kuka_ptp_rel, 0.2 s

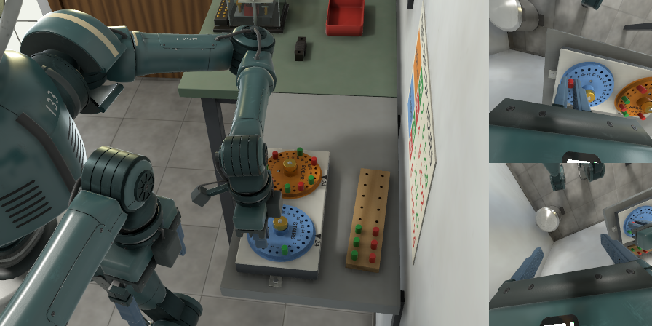R joints 102 34 -79 119 -73 100 -92, 344 -92 247, 0 0 -100, 0 100 0, 110. L joints 71 40 -79 117 -107 95 -95, 398 133 76, 6 2 -100, -19 98 0, 11. Torso joints 414. Base. Camera 653 -405 885, -31 62 -72, 93 36 -9

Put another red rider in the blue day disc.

L: PTP_REL {A1 -0.24, A2 -0.06, A3 -0.18, A4 -0.08, A5 -0.31, A6 -0.22, A7 0.01}
L: GRIP(6.9)
